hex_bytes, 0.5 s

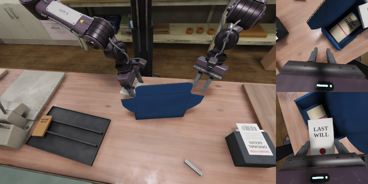R -33 477 377, 32 94 -11, -31 0 -95, 84. L 238 464 362, -23 94 -26, -74 0 67, 30. Base. Camera 1390, -5 80 60, 100 7 0

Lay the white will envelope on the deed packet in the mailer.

BA27EFA339647FA4374237FA7F8801800800800BA4800800800
